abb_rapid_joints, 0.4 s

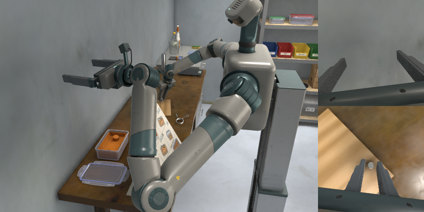R joints 59 77 -88 84 -117 48 61, 555 -708 34, 29 -25 -92, -65 -76 0, 28. L joints 46 48 0 139 -130 79 37, 605 304 593, 95 -31 -8, -30 -95 9, 128. Torso joints 910. Base. Camera 142 1137 907, 21 -87 -44, -97 -22 -2
T_ROB_R: MoveAbsJ [58.7,76.9,-87.6,83.5,-116.9,48.0,61.3], vmax, fine, tool0;
T_ROB_R: g_MoveTo 28.5;
T_ROB_L: MoveAbsJ [46.1,48.1,0.1,139.3,-129.8,78.8,36.6], vmax, fine, tool0;
T_ROB_L: g_MoveTo 128.0;
Set_torso [910.1];
Set_base [0.0,0.0,0.0];

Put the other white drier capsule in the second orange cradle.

T_ROB_R: MoveAbsJ [58.7,76.9,-87.6,83.7,-117.0,48.1,61.4], vmax, fine, tool0;
T_ROB_R: g_MoveTo 0.5;
Set_base [0.0,-0.1,0.0];
